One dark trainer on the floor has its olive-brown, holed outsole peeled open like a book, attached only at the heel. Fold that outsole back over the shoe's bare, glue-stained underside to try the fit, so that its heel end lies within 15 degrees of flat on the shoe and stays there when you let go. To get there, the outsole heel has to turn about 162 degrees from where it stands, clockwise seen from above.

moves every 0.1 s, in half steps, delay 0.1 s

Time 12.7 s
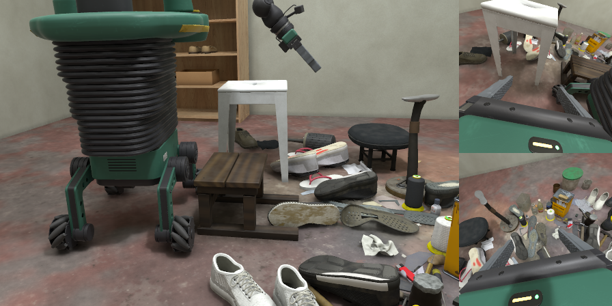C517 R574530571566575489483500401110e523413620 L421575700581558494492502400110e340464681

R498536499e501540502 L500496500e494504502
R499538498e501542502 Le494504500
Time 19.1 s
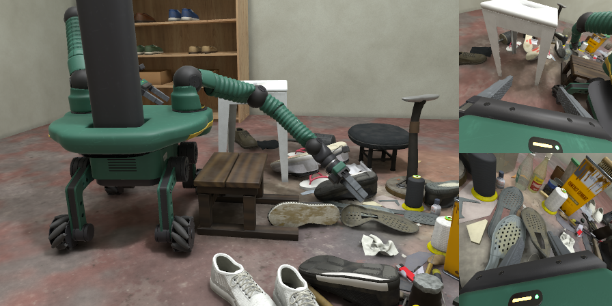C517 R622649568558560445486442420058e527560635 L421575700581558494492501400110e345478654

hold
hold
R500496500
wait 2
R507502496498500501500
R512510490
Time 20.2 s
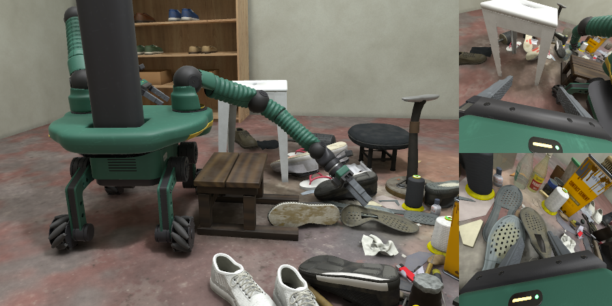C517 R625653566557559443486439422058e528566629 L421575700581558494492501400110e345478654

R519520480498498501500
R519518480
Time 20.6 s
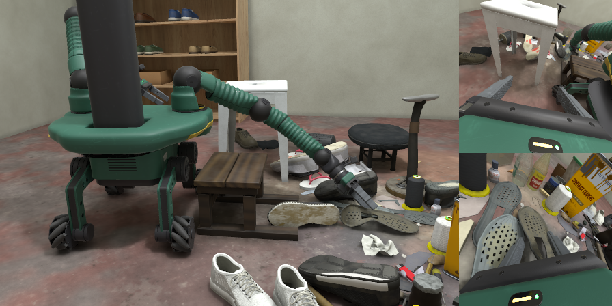C517 R629658561557559443486438423058e529572618 L421575700581558494492501400110e345478654

R511510489
R507508490
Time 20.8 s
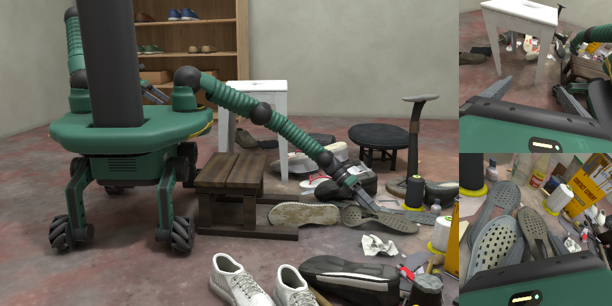C517 R631660560557559443486438423058e529575612 L421575700581558494492501400110e345478654

R503504489
R498502486
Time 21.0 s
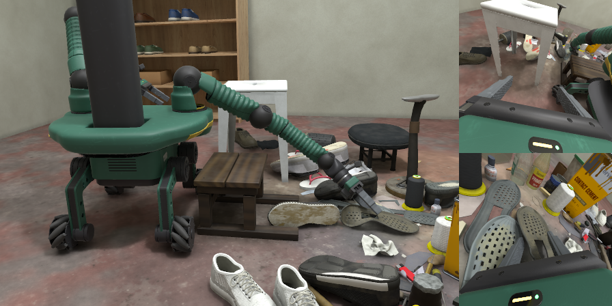C517 R632661559558559443486438423058e529577607 L421575700581558494492501400110e345478654

R497496482
R495492483
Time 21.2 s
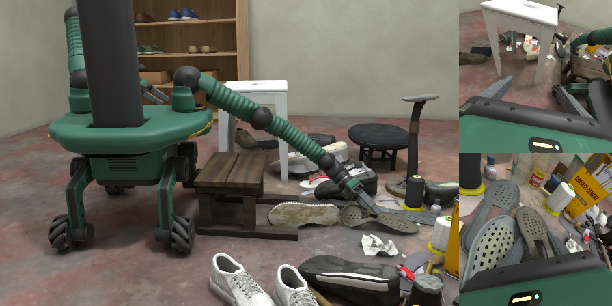C517 R632661558558559443486438422058e529577606 L421575700581558494492501400110e345478654

R497488490
R497486497500500500488
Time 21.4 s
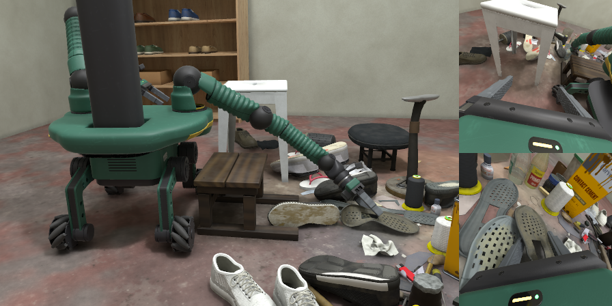C517 R632661556558559443486438422058e529576607 L421575700581558494492501400110e345478654

R498486499
R499486498499500498475
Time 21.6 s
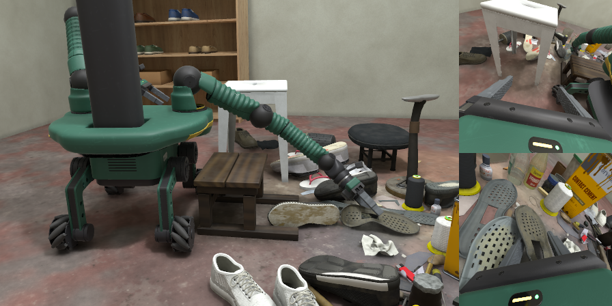C517 R632660555558559443487438422057e530575609 L421575700581558494492501400110e345478654

R500488500
R500490500500500500485
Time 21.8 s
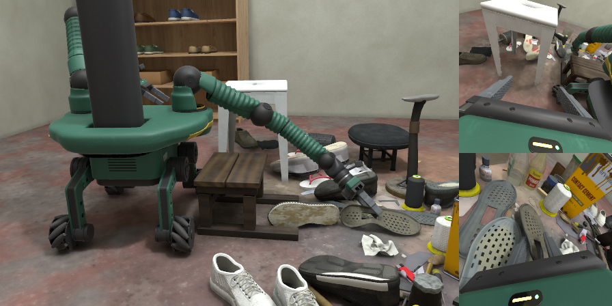C517 R632659555558558443486438422033e530574610 L421575700581558494492501400110e345478654

R500488500
R500488500
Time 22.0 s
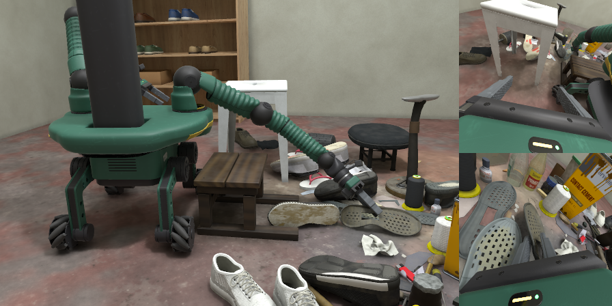C517 R632658555558558443486438423018e530573611 L421575700581558494492501400110e345478654

hold
hold
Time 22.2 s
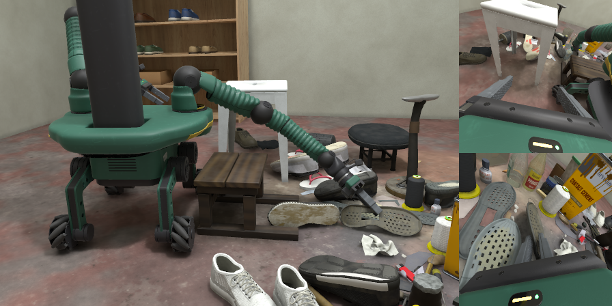C517 R632657555558558443486438423018e530573612 L421575700581558494492501400110e345478654

hold
R498496501500500500482
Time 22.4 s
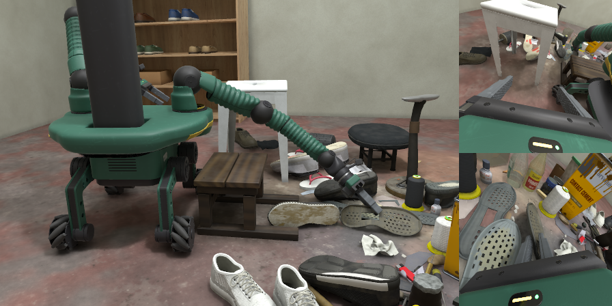C517 R632657555558558443486438423018e530572612 L421575700581558494492501400110e345478654

hold
hold
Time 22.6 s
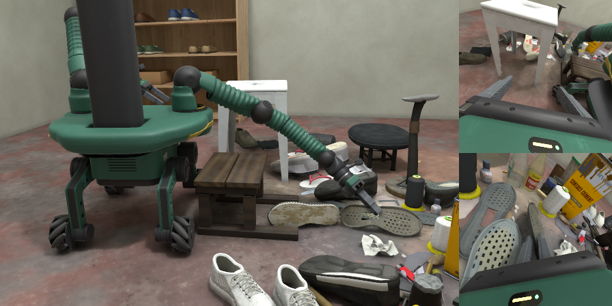C517 R632657555558558443486438422012e530572612 L421575700581558494492501400110e345478654

R499496498
hold
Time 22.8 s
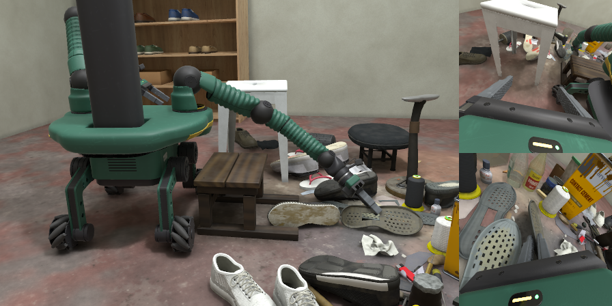C517 R632657555558558443486438423011e530573613 L421575700581558494492501400110e345478654

hold
hold
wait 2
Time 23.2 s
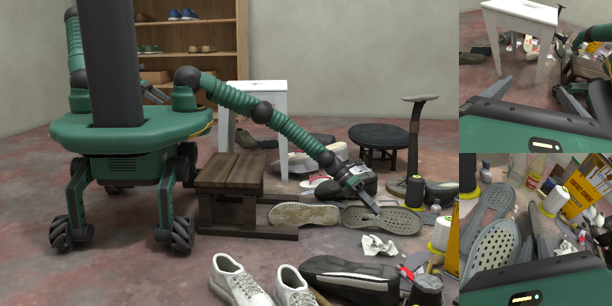C517 R632657555558558443486438423011e530573612 L421575700581558494492501400110e345478654

R500494500
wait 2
R499492496504506499508
R498488492510514497500
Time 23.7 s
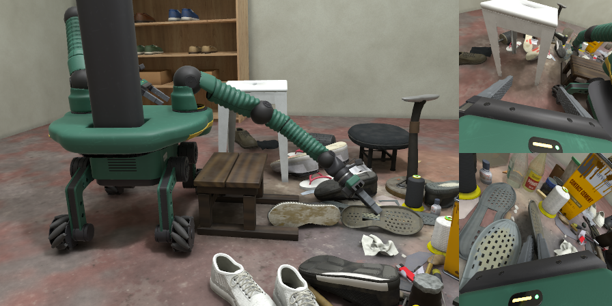C517 R632657555558558443486438423011e530573612 L421575700581558494492501400110e345478654

R497484488515520496500
R497482482519522495500
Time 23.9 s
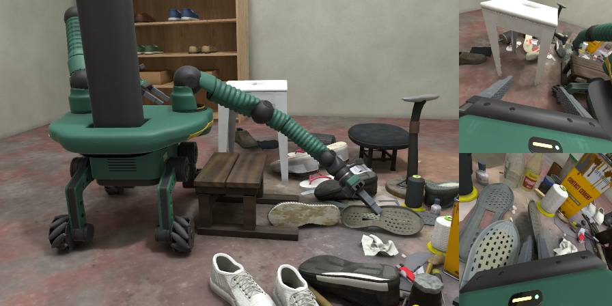C517 R632656554556559442482441421011e531572611 L421575700581558494492501400110e345478654

R496482480523526492500
R494480479523528492500e511482480
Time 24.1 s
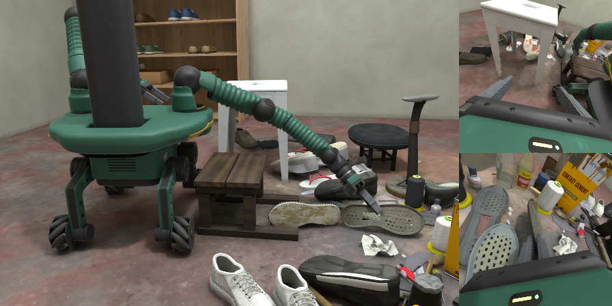C517 R631655553553562442474447419011e532569610 L421575700581558494492501400110e345478654

R492480479525528493500e510478485
R490480478525526493500e512470484
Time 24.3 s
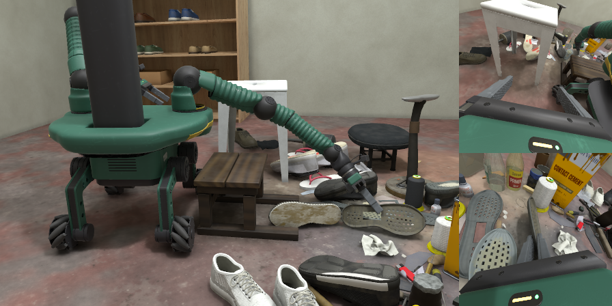C517 R631654550549565442464455419011e533567608 L421575700581558494492501400110e345478654

R486482479525526493500
R482480480525526493500
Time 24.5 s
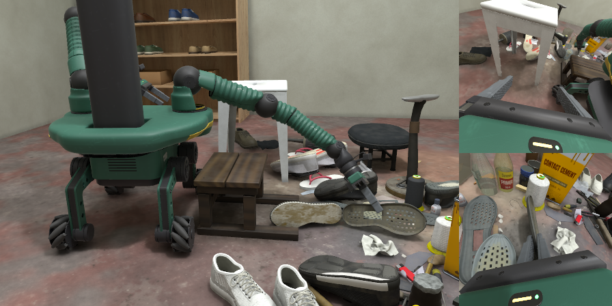C517 R630652548546569444455464419011e535564606 L421575700581558494492501400110e345478654

R479480479524526491500
R480480481524526491500
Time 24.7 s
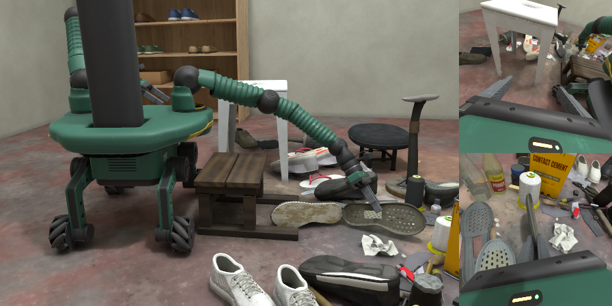C517 R628651546542572446446472421011e536560605 L421575700581558494492501400110e345478654

R478482481523528492500
R474482480520530490500
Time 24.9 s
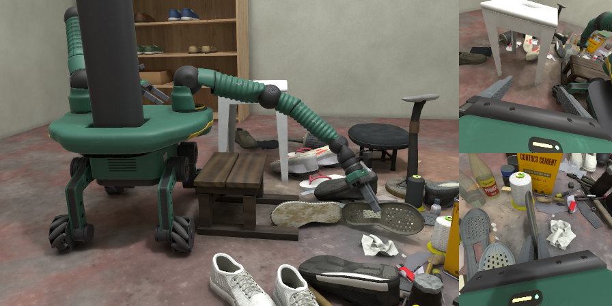C517 R626649544540575448438481424011e537555605 L421575700581558494492501400110e345478654

R471482479518532489500
R469484480514532490500
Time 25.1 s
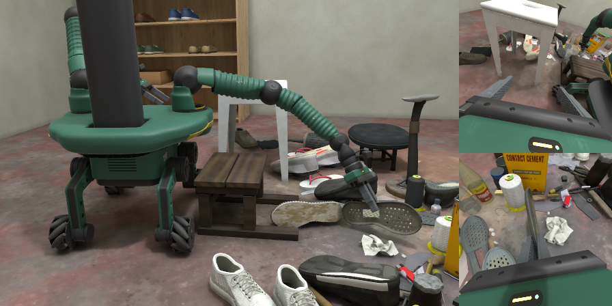C517 R623648542538578450429489430011e538551604 L421575700581558494492501400110e345478654

R467484480511532489500
R467486480509534489500
